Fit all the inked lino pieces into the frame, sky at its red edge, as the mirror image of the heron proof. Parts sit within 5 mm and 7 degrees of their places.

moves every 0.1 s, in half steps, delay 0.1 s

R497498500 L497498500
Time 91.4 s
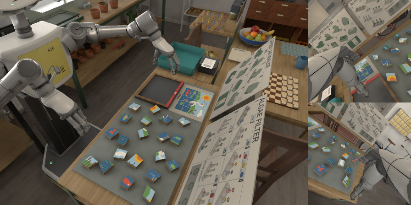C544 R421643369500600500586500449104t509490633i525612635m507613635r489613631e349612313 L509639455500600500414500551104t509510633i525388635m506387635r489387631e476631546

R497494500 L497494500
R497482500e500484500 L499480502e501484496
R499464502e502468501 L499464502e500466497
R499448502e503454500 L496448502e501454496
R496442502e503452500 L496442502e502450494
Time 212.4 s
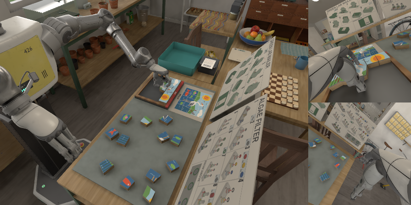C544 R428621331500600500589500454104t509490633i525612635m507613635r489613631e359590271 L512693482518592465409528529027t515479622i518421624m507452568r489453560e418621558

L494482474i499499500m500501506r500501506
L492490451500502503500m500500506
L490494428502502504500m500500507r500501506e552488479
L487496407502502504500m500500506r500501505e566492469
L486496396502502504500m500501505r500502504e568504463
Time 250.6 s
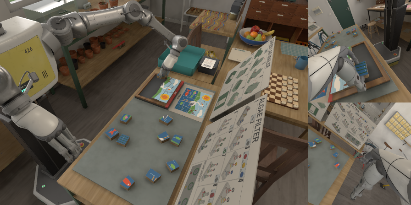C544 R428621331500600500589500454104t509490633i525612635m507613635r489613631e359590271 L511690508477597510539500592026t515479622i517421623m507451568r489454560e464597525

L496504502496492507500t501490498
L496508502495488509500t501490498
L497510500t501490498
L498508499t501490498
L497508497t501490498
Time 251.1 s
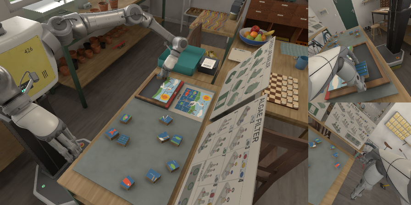C544 R428621331500600500589500454104t509490633i525612635m507613635r489613631e359590271 L511692508472596506533504594026t515479622i517421623m507451568r489454560e465601524

L498508499t501490498
L501508498t500490498
L503508500t500490498
L502508501t500490498
L499510502t500490498
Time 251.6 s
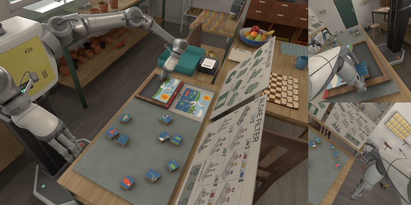C544 R428621331500600500589500454104t509490633i525612635m507613635r489613631e359590271 L512695508472596506533504594026t515479622i517421623m507451568r489454560e466605523

L497508500t500490498
L497508500t500490498
L497506500t500490498
Lt500490498
Lt500490499i502512496
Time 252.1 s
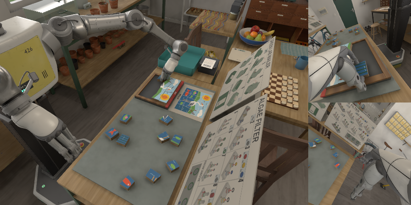C544 R428621331500600500589500454104t509490633i525612635m507613635r489613631e359590271 L512697508472596506534504594026t515479622i517421623m507451568r489454560e466607522

L497498500t500490499
Lt500490499
Lt500490499
Lt500494499i501507498
Lt500499500i500501500
Lt500501500i500499500
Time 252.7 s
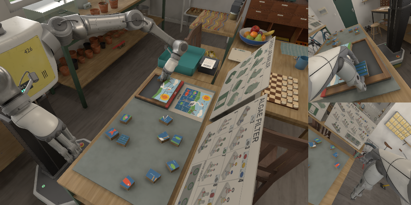C544 R428621331500600500589500454104t509490633i525612635m507613635r489613631e359590271 L512697508472596506534504594027t515479622i517421623m507451568r489454560e466607522

hold
Lt500501500i500500499
Lt500502500i500499500
Lt499504502i500497502
Lt499505503
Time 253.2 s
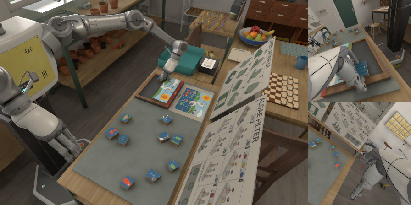C544 R428621331500600500589500454104t509490633i525612635m507613635r489613631e359590271 L512697508472596506534504594029t515480622i517418623m507451568r489454560e466607522

Lt499505503
Lt499506503
L497494500t499507503
L496476502
L497462497
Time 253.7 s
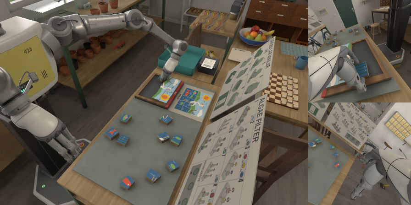C544 R428621331500600500589500454104t509490633i525612635m507613635r489613631e359590271 L512696508472596506534503594033t514483625i517416625m507451568r489454560e466606522

L497462485t500499499m500501504r500501503
L497472466500504500500t501497498m500502507r500502506
L500484442500506500500t501496498m500502508r500503507
L502494420500508500500m500501508r500502507
L504498403501510498500r500501505
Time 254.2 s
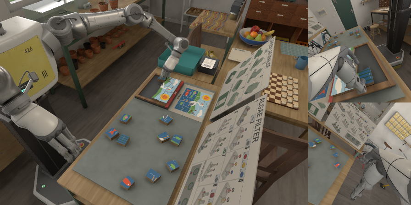C544 R428621331500600500589500454104t509490633i525612635m507613635r489613631e359590271 L512690500472596507536504593033t514484624i517416625m507453575r489456566e467600521

L504498393501510498500m500499504
L502498389501512498500r500500502e533498446
L501496391501512498500e534500442
L502496389501510498500e531504439
L502498389498510499500e530508434
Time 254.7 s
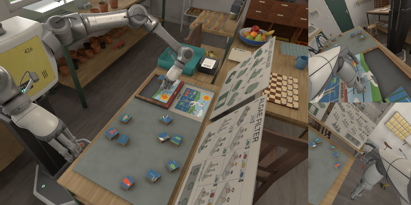C544 R428621331500600500589500454104t509490633i525612635m507613635r489613631e359590271 L514690473474596512546501589033t514483624i517416625m507453580r489457571e474598509

L501502391498512499500e530518431
L501504391501512498500e528520424
L503512392501510498500e527526416
L504510390500510497500e524530413
L501512391500510497500e520532409
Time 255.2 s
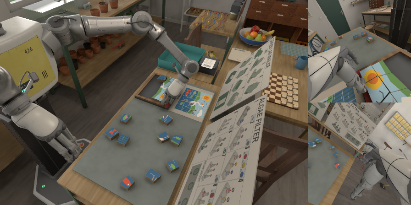C544 R428621331500600500589500454104t509490633i525612635m507613635r489613631e359590271 L515692444476596515554501584033t514483624i517416625m507453580r489457571e481603490

L500506398500510497500
L500502413501510498500
L500498435500508500500
L499498457498504499500
L498498477498502499500
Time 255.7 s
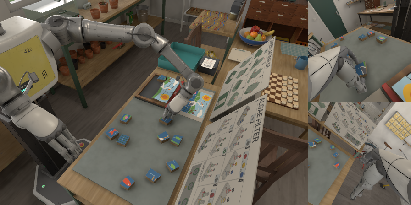C544 R428621330500600500589500454104t509490633i525612635m507613635r489613631e359590271 L517693422478596517561500579033t514483624i517416625m507453580r489457571e483608473

hold
hold
hold
hold
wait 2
L497498503
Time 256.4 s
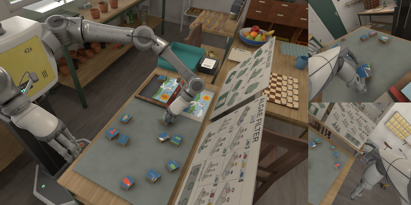C544 R428621331500600500589500454104t509490633i525612635m507613635r489613631e359590271 L517693420478596517562500579033t514483624i517416625m507453580r489457571e483608472

hold
hold
hold
L492504504t500502502i500498502
L486512507
L482518509
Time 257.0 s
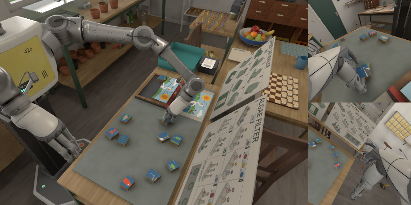C544 R428621331500600500589500454104t509490633i525612635m507613635r489613631e359590271 L516695421478596517562500579035t514485626i517414627m507453580r489457571e483608473

L484518507
L489518504
L494518500
L497512500
hold
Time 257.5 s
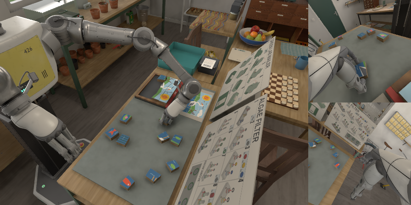C544 R428621331500600500589500454104t509490633i525612635m507613635r489613631e359590271 L514700422478596517562500579035t513485626i517414627m507453580r489457571e482610473

L499498502501500498500
hold
Lt501498498i500502498
Lt501495496i500505496
Lt501492496i500508497
Lt502490498i501510499
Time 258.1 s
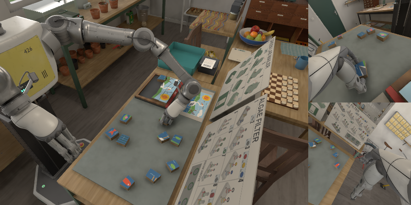C544 R428621331500600500589500454104t509490633i525612635m507613635r489613631e359590271 L514700422479596518562499579032t514483624i517416625m507453580r489457571e482611473

Lt500500502i500499500
Lt499499503i500503499m500500499r500499499
Lt500493501i501508497m500500496r500500497
Lt500489499i501512497
Lt500489498i501510497m500500497r500500497
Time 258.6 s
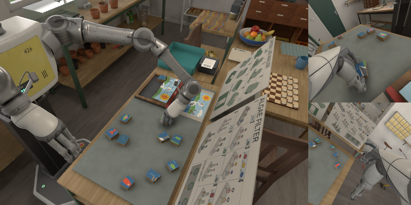C544 R428621331500600500589500454104t509490633i525612635m507613635r489613631e359590271 L514700422479596518562499579028t514480625i517420624m507452578r489457569e482611473

Lt501488495i502511497m500500497r500500497
L496496502t501488495i502511497m500500497r500500497
L496494502t501488496m500500497r500500497
L497486500t500489497m500500497r500499497
L497470500t500489498m500500497r500499497
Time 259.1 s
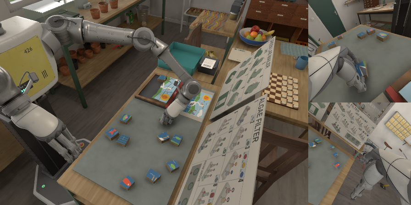C544 R428621331500600500589500454104t509490633i525612635m507613635r489613631e359590271 L514699422479596518562499579027t515480623i517420623m507452573r489457565e482610474

L497454500t500489498m500500497r500499497
L497452503500496500500t500489498m500500497
L496456507500490500500t500489498m500499497r500499498
L495468515499482502500t500489498
L496478523499474502500t500489498r500498499
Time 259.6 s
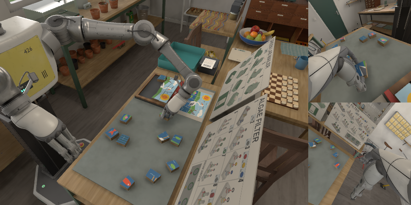C544 R428621331500600500589500454104t509490633i525612635m507613635r489613631e359590271 L514689422478596517558499582027t515480623i517420623m507452568r489455561e482601480

L495490530500468500500t500489498
L496494533500462500500t500489498
L496498533500460500500t500489498
L496498533498460499500t500489498
L494498532498460499500t500489498
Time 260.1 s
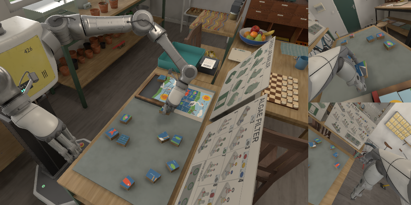C544 R428621331500600500589500454104t509490633i525612635m507613635r489613631e359590271 L513688429474596510533499594027t515480623i517420623m507451568r489453560e480598493

L494496532498460499500t500489498
L496498533500462500500t500489498e480484548
L496498533500462500500t500489498
L494498532500460500500t500489498
L494498532498460499500t500489498
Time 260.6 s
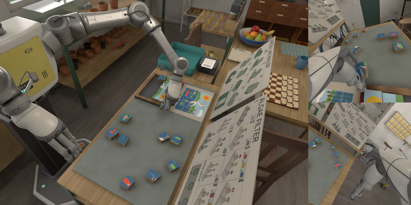C544 R428621331500600500589500454104t509490633i525612635m507613635r489613631e359590271 L512688438473596499495499600027t515480623i517420623m507451568r489453560e473592511

L494496532498460499500t500489498
L494496532498460499500t500489498
L494498532500460500500t501489498
L494498532500462500500t501489498
L494498532501462498500t501489498
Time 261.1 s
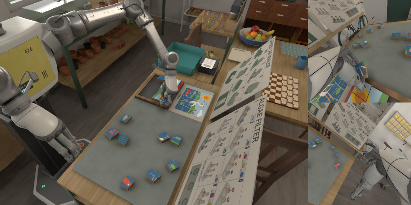C544 R428621331500600500589500454104t509490633i525612635m507613635r489613631e359590271 L512688445475596490463500593027t515480623i517420623m507451568r489453560e466590522

L494498532501460498500t501489498
L493498533500460500500t501489498
L493496530498460499500t501489498
L493496530498460499500
L493498530501462498500
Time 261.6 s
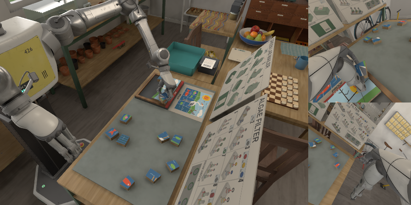C544 R428621331500600500589500454104t509490633i525612635m507613635r489613631e359590271 L511688453480596482433500574027t515480623i517420623m507451568r489453560e458587531

L493498530501462498500
L493498530500460500500
L493498530500460500500
L493498530501462498500
L494498529501462498500
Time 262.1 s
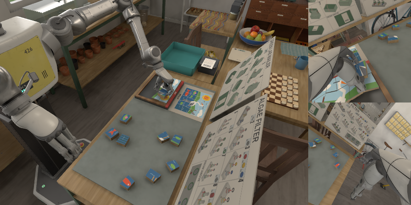C544 R428621331500600500589500454104t509490633i525612635m507613635r489613631e359590271 L510688462488596476409500543027t515480623i517420623m507451568r489453560e450585540

L493498530500460500500
L494498529500460500500
L493498530501460498500
L491498529501460498500
L492498528500462500500
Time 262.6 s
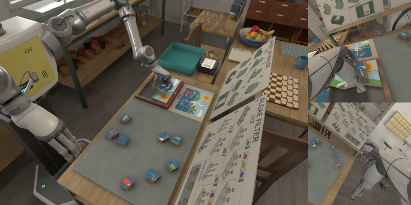C544 R428621331500600500589500454104t509490633i525612635m507613635r489613631e359590271 L509688470498596474400500508027t515480623i517420623m507451568r489453560e446585543

L494498529500462500500
L493498530501460498500
L494498529503460500500
L492498528502460501500
L492498528500462500500
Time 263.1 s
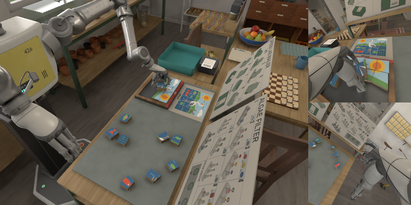C544 R428621331500600500589500454104t509490633i525612635m507613635r489613631e359590271 L509688477507596475404500472027t515480623i517420623m507451568r489453560e445585543

L492498528501462498500
L494498529503460500500e513502490
L494498529502460501500e515500489
L495498527500460500500
L494498526500460500500
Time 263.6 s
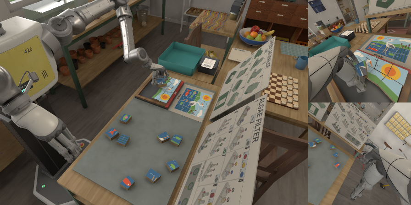C544 R428621331500600500589500454104t509490633i525612635m507613635r489613631e359590271 L508688485515596479420500441027t515480623i517420623m507451568r489453560e447585542

L492498528502462501500
L492498528502462501500
L495498527503460500500
L495498527501460498500
L496500523501466498500
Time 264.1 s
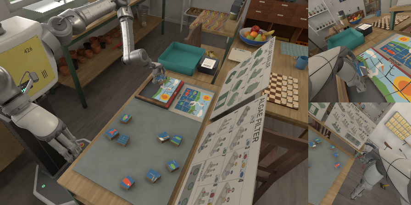C544 R428621331500600500589500454104t509490633i525612635m507613635r489613631e359590271 L507688493522597486445500416027t515480623i517420623m507451568r489453560e449586540

L496502517502474501500
L495504512502482501500
L496504507500490500500
L497504503
L497504500500498500500
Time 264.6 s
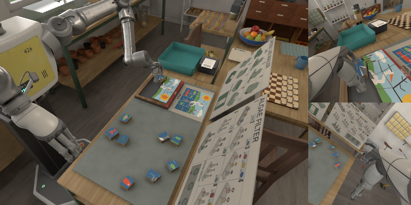C544 R428621331500600500589500454104t509490633i525612635m507613635r489613631e359590271 L507689497524597490461500408027t515480623i517420623m507451568r489453560e451587539

hold
hold
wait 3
L497496497
hold
hold
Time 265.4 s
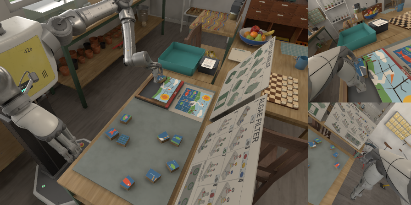C544 R428621331500600500589500454104t509490633i525612635m507613635r489613631e359590271 L506690497524597490462500408027t515480623i517420623m507451568r489453560e451588539

L498498499
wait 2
L498502499503498497500
L498506499504494495500
L497510500
L497510500
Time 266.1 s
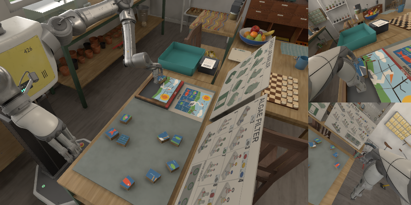C544 R428621331500600500589500454104t509490633i525612635m507613635r489613631e359590271 L507691497525596492463502407027t515480623i517420623m507451568r489453560e452589538

L497510500e503516500
L500508500503500497500e503524500
L503506503507500495500e505526497
L503506500509500492500e505536497
Re503504500 L498506496515500489500e503556500
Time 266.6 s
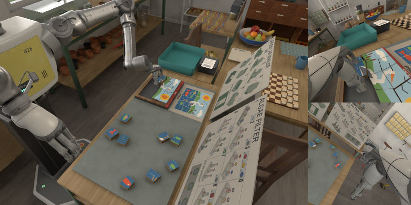C544 R428621331500600500589500454104t509490633i525612635m507613635r489613631e359590271 L508694497528596495464506407027t515480623i517420623m507451568r489453560e453595538

L494508495519500484500e503574497
L492510494521500481500e504578493
L492508494519500484500e503570490
L495502496511500491500
hold
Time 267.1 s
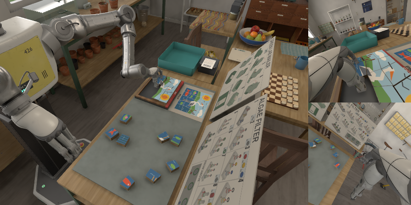C544 R428621331500600500589500454104t509490633i525612635m507613635r489613631e360591271 L507696496538592509466523409027t515480623i517420623m507451568r489453560e453609537

L497498500501500498500
hold
hold
Lt501494499i500506499
Lt500499500i500501500
L499498502t500501500i500499500
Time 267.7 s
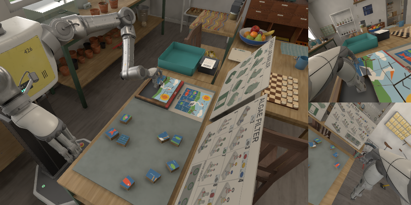C544 R428621331500600500589500454104t509490633i525612635m507613635r489613631e360591271 L507696497540591511466525409028t515480623i517420624m507451568r489453560e453611537

hold
L499492502t500501500i500499500
L499484502t500501500
L497476500t499504503i500496502
L498472499m500501502r500501502
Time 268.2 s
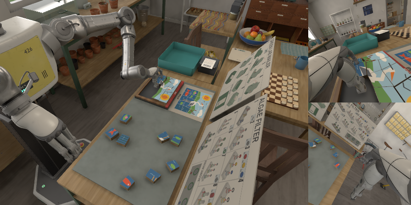C544 R428621331500600500589500454104t509490633i525612635m507613635r489613631e360591271 L507694497540591510466525409031t514482623i517418624m507451568r489453560e453609538

L500474494500504500500t500502502m500501506r500502505
L499480486500508500500m500502508r500503507
L498490472499518502500t500499499i499500500m500501508r500502507
L498496462497526503500m500500506r500501506
L499498452496532502500m500499504
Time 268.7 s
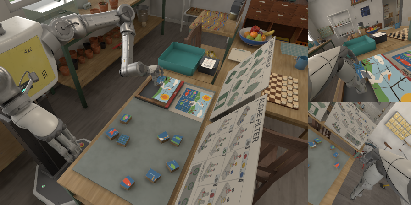C544 R428621331500600500589500454104t509490633i525612635m507613635r489613631e360591271 L508690494540591508460525412034t514484625i517415626m507454576r489456567e452607538

L498496443496536502500
L499496439497540503500r500500501e505498494
L502498439497540503500m500500501e507492495
L501498440496540505500
L501498440496540505500t500499500
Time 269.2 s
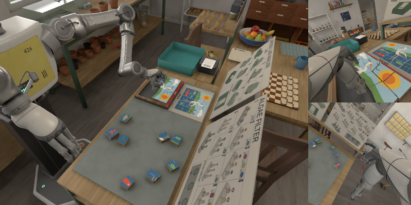C544 R428621331500600500589500454104t509490633i525612635m507613635r489613631e360591271 L508690477537593492431521431034t514485625i516415626m507453580r489457571e453606538

L501496440497540503500
L501498440497540503500
L501498440496540505500
L501498440498540506500
L502496439499540504500
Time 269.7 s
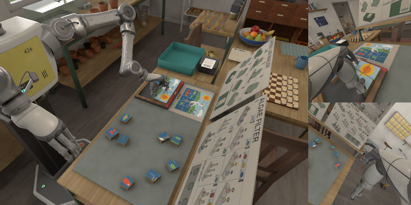C544 R428621331500600500589500454104t509490633i525612635m507613635r489613631e360591271 L508690461527594479410517459034t514484625i516415626m507453580r489457571e454606537

L502496439499538504500
L502498439499538504500e514496486
L502498439499540504500e517492483
L503496437499540504500
L505496439499540504500
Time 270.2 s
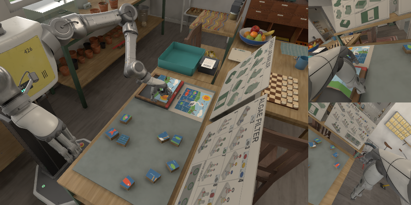C544 R428621331500600500589500454104t509490633i525612635m507613635r489613631e360591271 L509690447516595472401513489034t514484625i516415626m507453580r489457571e457605534

L502496439499540504500
L502498439502540504500
L503498437502538504500
L503498437502538504500
L503496437502538504500
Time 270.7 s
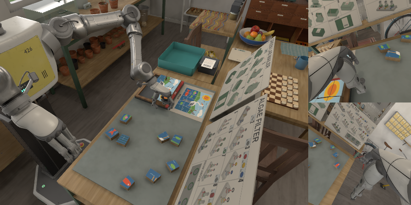C544 R428621331500600500589500454104t509490633i525612635m507613635r489613631e360591271 L510690429500595470404508528034t514484625i516415626m507453580r489457571e463605526

L502496436502538504500
L501500438502538504500e538486443
L501504438503540503500e539482439
Re500500500 L503508437503540503500e542480428
Re500502500 L502514436503538503500e542478417
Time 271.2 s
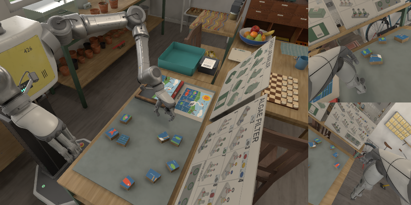C544 R428621331500600500589500454104t509490633i525612635m507613635r489613631e360591271 L510691413487596475420504559034t514484625i516415626m507453580r489457571e472602512

L503508434503538503500
L499510439504538501500
L501500446504532501500
L499498457503526500500
L499496473502518501500
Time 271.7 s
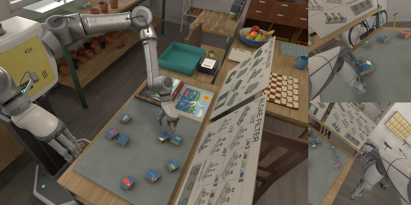C544 R428621331500600500589500454104t509490633i525612635m507613635r489613631e360591271 L511694398478596483441501581034t514484625i516415626m507453580r489457571e480594493

L499498486502510501500
L500496494500504500500
hold
hold
hold
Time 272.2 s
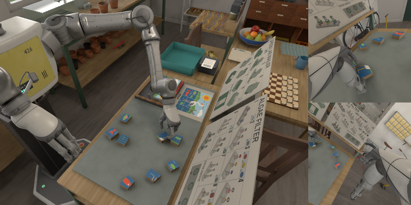C544 R428621331500600500589500454104t509490633i525612635m507613635r489613631e359591271 L511693394476596486449500586034t514484625i516415626m507453580r489457571e481590486

hold
L497500500
hold
L496500502
hold
hold
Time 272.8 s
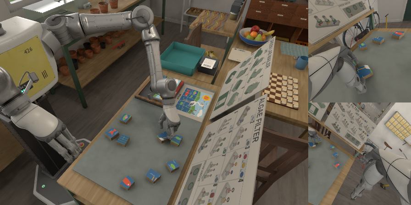C544 R428621331500600500589500454104t509490633i525612635m507613635r489613631e359591271 L511694394476596486448500586034t514484625i516415626m507453580r489457571e481591486

hold
L495504496t501497498i501503498
L492512491t500497500i501504499
L489518488500498500500t500499499i500501499
L489520491t500500501i500501500
L491520495t500496500i500505499m500500498r500500499
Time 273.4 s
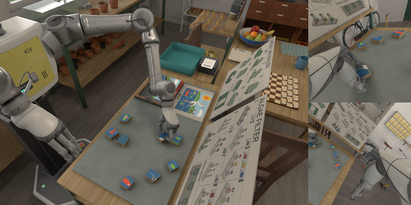C544 R428621331500600500589500454104t509490633i525612635m507613635r489613631e359591271 L509697392476596486448500585031t514482624i516417624m507453580r489457571e482595485

L496520499t500500499i500500499m500501500r500500501
L499512502501500498500t499500500i500500499r500500501
Lt500501498m500500501r500500501
Li500499500
hold
Li500502500
